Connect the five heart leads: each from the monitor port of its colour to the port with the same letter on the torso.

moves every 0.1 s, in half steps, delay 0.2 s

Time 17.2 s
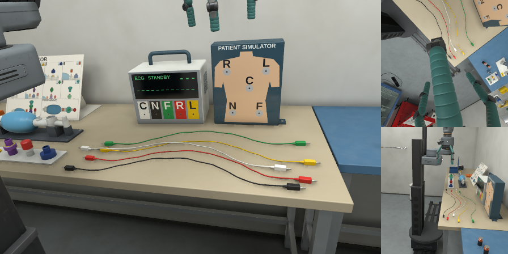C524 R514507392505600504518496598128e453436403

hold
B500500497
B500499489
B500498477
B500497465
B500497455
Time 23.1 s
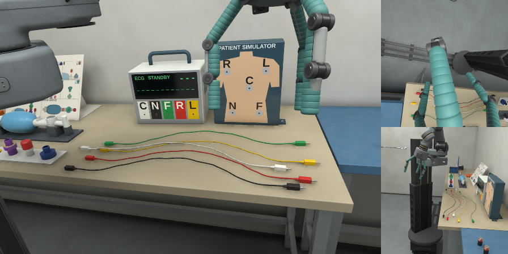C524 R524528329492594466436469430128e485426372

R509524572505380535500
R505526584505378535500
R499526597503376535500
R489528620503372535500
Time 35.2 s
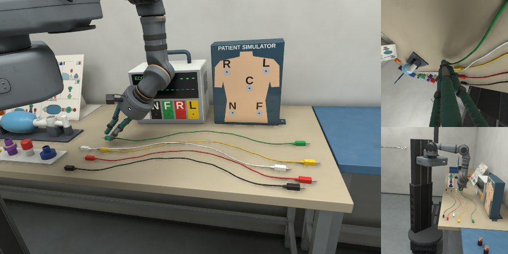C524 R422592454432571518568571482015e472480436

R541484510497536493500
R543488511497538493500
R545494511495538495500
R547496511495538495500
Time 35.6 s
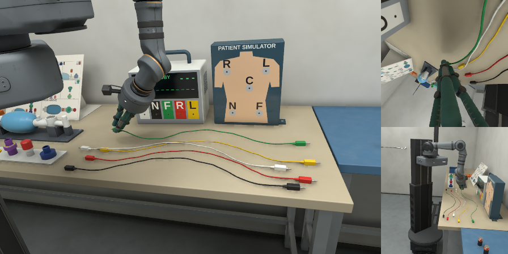C524 R429586456443574535563567462015e472472427

R547496511497538495500
R547496511498538498500
R547498511500538500500
R547498511502538500500
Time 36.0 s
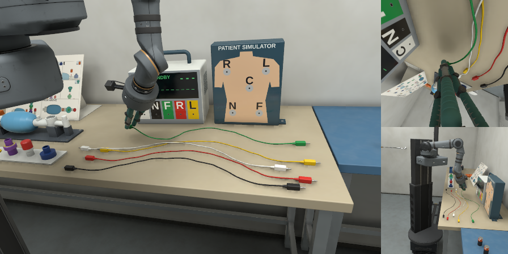C524 R439585459457577547552563443015e471468422

R546498513504538503500
R546498513506538503500
R546498515508538501500
R544500517508538501500
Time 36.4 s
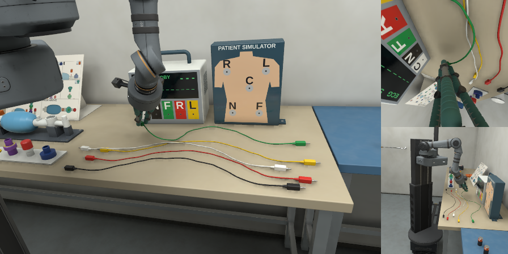C524 R449584461472577558533564431015e471468418

R541504521508538501500
R540506527510538502500
R534510532508540499500
R527514533506538499500
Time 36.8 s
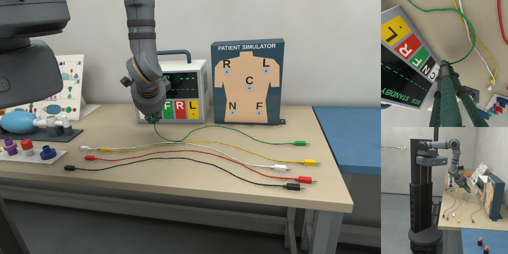C524 R459585465488573567512568428015e468471416

R519516533502532498500
R511516530500524500500
R503510521500512500500e475510504
hold
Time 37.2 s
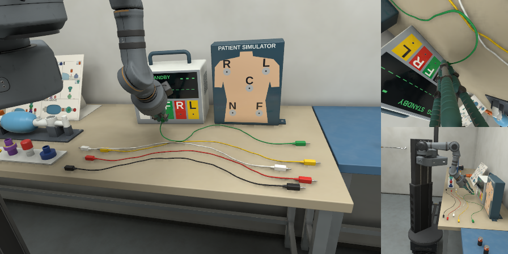C524 R465587472507570571493572431015e461476418

R500498500
R500500498500500500500
hold
hold
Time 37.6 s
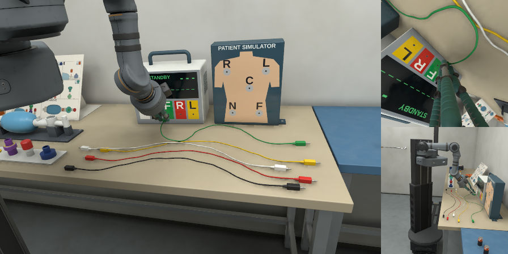C524 R466588474511570571489572431015e458478418

hold
hold
hold
hold
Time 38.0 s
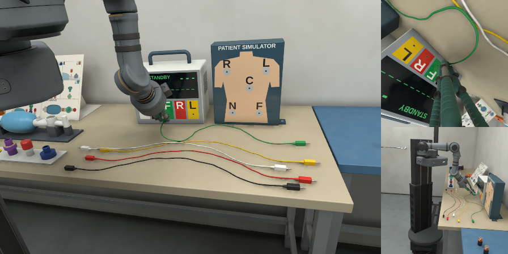C524 R466589474511570571489572431015e458478418

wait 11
R500500502
R501498506
R500498510
R500500512500502500500
R502500512
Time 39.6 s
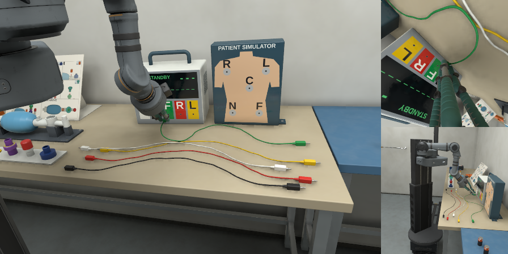C524 R466589475511570571489572431015e458478419

R502500510
R502500510
R502500510
R502500510
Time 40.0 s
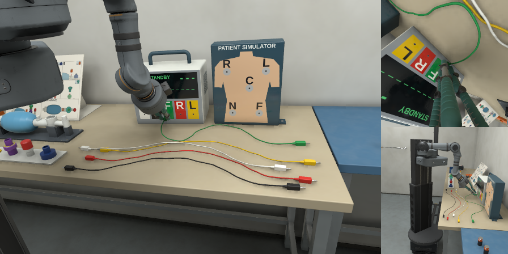C524 R466589477512570571488572431015e457478420

R502498510
R502498512
R500498512
R500498514502498500500
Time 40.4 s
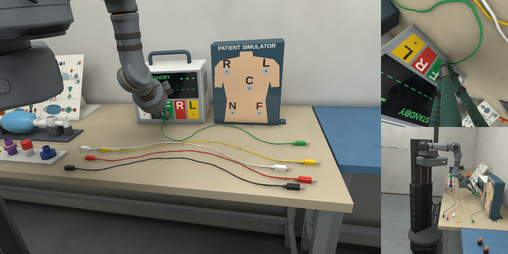C524 R467589480512570570488571431015e458478421

R501498516504498499500
R501496518
R501496520504498499500
R500494524
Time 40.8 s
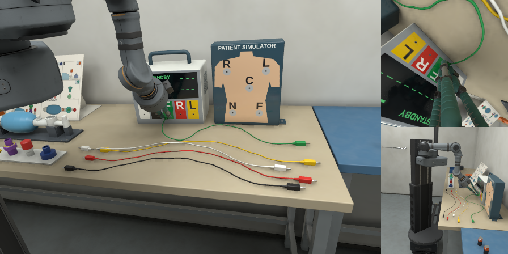C524 R467589481512570571488571431015e458478421

R500494528506498499500
R501494533508498499500
R501492533
R500502502500500500500
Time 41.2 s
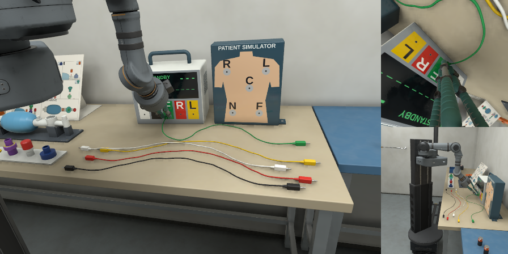C524 R467589482512570570489571431015e458478422

hold
hold
hold
hold
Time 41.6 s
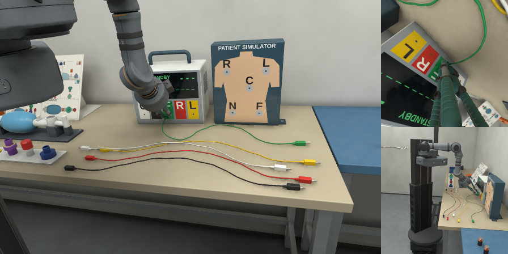C524 R467589483511570571489571431015e458478422

hold
R500502500
R498502498
hold
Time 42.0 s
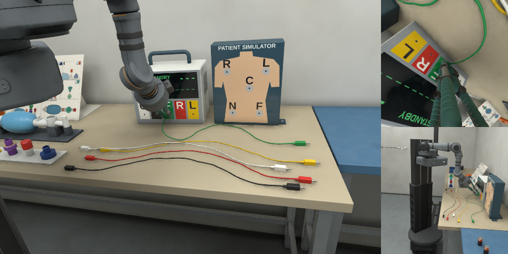C524 R467589483511570571489572431015e458478422

hold
hold
hold
hold
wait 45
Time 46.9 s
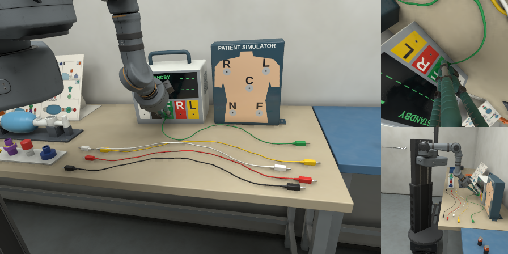C524 R467589483512569571489572431015e458479422

hold
R498502498498500500511
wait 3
R502498500
R497486491500496500500
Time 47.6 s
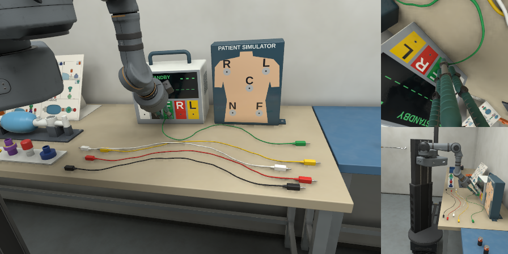C524 R467589482512570570489571431026e458479422

R492466476500492500500
R484460463500482502500
R477468456498472502500
R471482455494466501500
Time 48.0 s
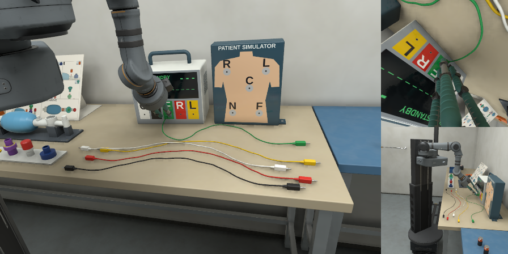C524 R466586480510570571491571430026e458475420

R464492456492464499500
R460500455492462499500
R459504453492464501500
R461506453492464501500
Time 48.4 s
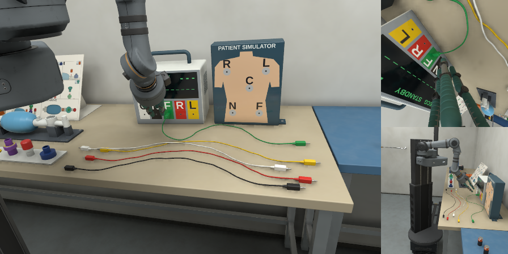C524 R460581470494573568507569428026e464468416

R461508453492464499500
R459510453492464497500
R457510453494464499500
R459508453498462500500
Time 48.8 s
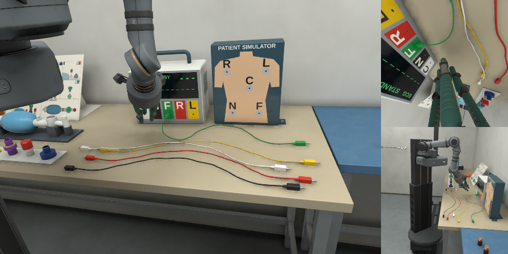C524 R451582460477576560527565428026e469466415

R461508453500462502500
R459508453502464502500
R458508455503464505500
R458506455505464505500
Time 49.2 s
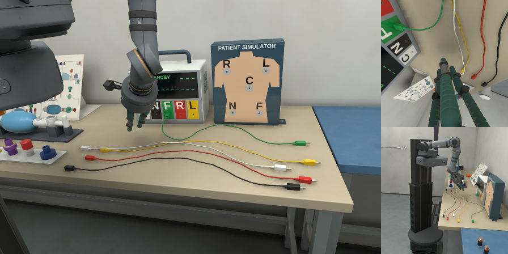C524 R442583450463578551546563437026e472467416

R460506455505464507500
R460506455505466509500
R460508455503466509500
R458512457503464507500
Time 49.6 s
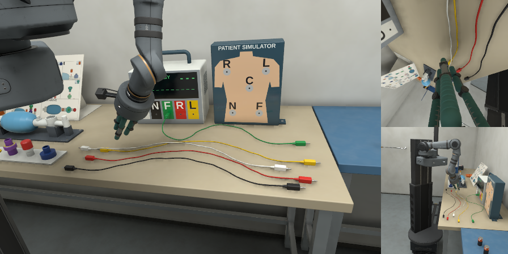C524 R433585440448574541558567454026e476471416

R456514459503464507500
R458516469501470504500
R466518483500476502500
R477516492500484500500
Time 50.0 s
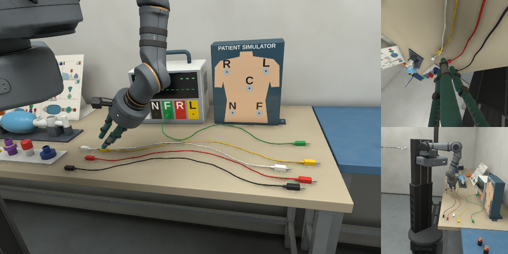C524 R424587431434570528564571472026e478477419

R488510498500492500500
Re491502495
hold
hold
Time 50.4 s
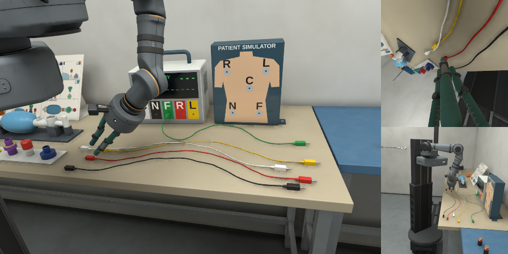C524 R419590428431569519567572481026e475481424

hold
R496504501
R475514506
R456524511502498500500
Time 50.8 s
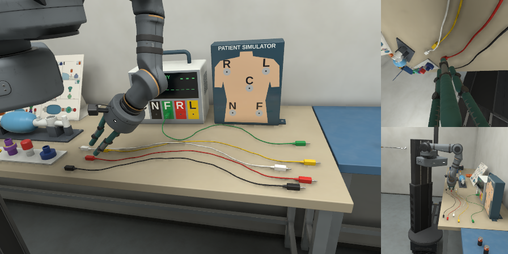C524 R419590428431570519567572481026e474480422

R462526510
R481524505
R494518501
R498512502500500500474
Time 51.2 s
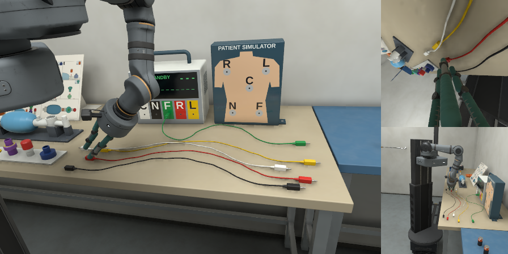C524 R412594430430569519567572482026e467485426

R498508502
R500506502
R500504500
hold
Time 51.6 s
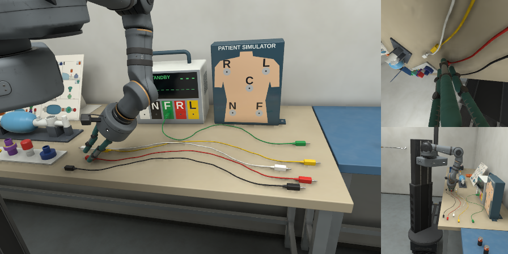C524 R411598430430569519567572481018e466488427

hold
hold
hold
hold
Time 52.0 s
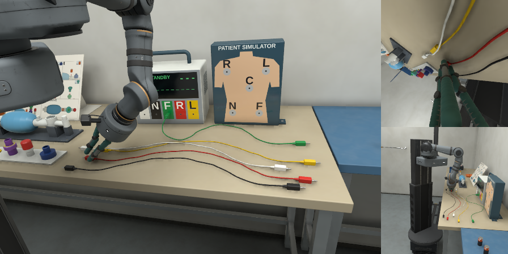C524 R411598430430569519567572482015e466488427

hold
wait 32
R504476503500508500500
R511452506500518498500
R524444512498526498500
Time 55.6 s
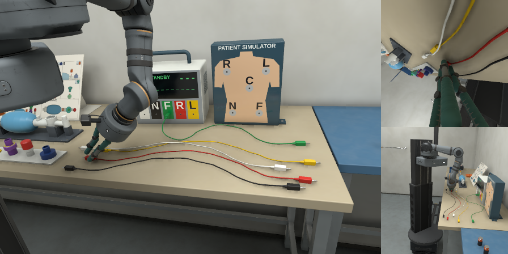C524 R412596430431569520566572480015e466487426

R539454520498532498500e513448466
R554468529499534496500e516456464
R562482532497534493500e517468470
R564492532495536493500
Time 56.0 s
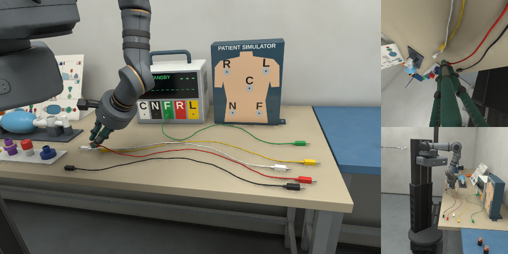C524 R420586435439572534562570465015e468475419

R565496535495536493500
R565498535495536493500
R565500535495536495500
R566500533497536495500
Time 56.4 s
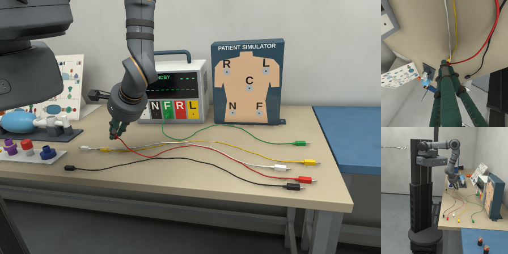C524 R433585442454576546554565447015e471470416

R568498533498536498500
R567496535500536500500
R565496535502536500500
R565498535506536501500
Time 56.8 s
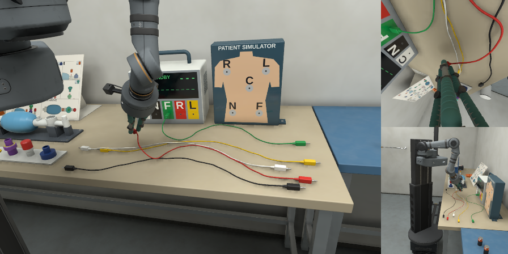C524 R448584449468577555538563433015e474468413

R566498533508536501500
R566498533508536501500
R563496534508536501500
R561500538508536499500
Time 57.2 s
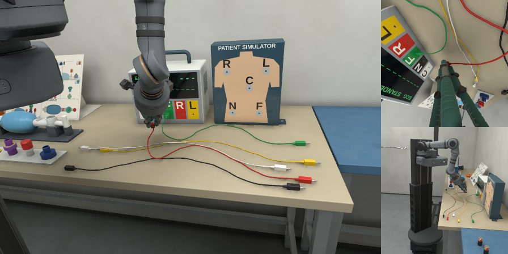C524 R460584456481575563521566428015e476469411

R558506542510536500500
R551512548508536499500
R543516551504534499500
R527518547502526498500
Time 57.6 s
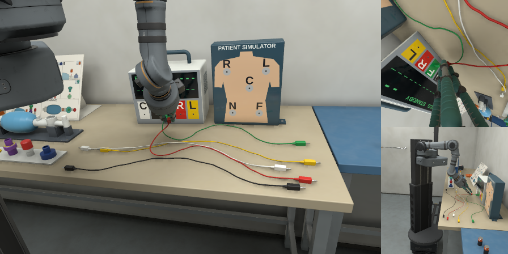C524 R473585464499570571501571430015e475473411

R512518538502518498500
R503512521
R499504506500502500500e489504494
hold
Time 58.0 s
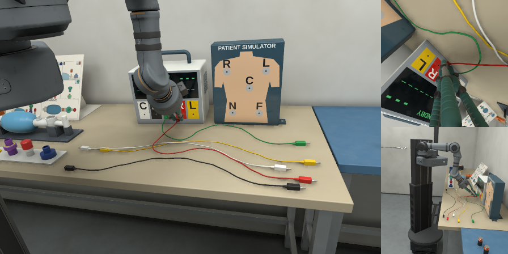C524 R479589474512569571489572432015e469479417

hold
hold
hold
hold
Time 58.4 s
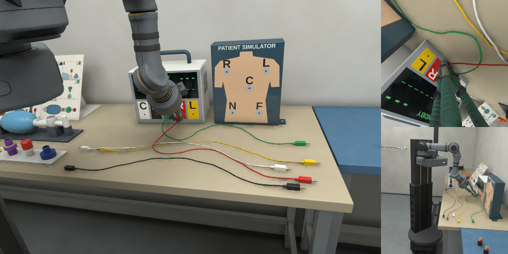C524 R479588474511569571489572432015e469478415

hold
hold
hold
hold
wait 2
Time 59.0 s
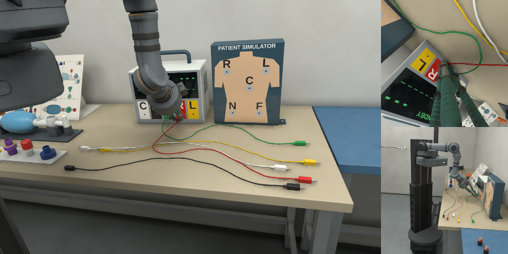C524 R479589474511569571489572432015e469479415

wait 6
R499500504498500500500
R499500508
R500500512
R502500512
R502500510
R502500510
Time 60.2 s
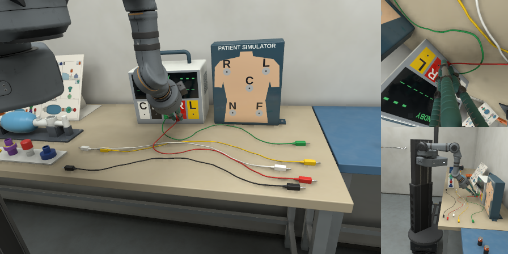C524 R478589475511570571490572431015e469478416

R502500510
R502500512
R502498512
R501498516
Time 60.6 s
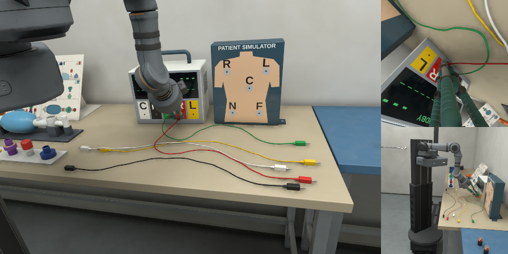C524 R479589478511570571489572431015e469478418

R501500516502500500500
R501498518504500499500
R501498520504498499500
R501496522504498499500
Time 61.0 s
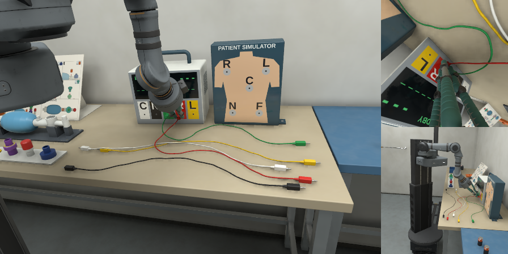C524 R479589479512570571489571431015e469478418

R502496527506498499500
R501494531
R503494535
R502492539509498497500
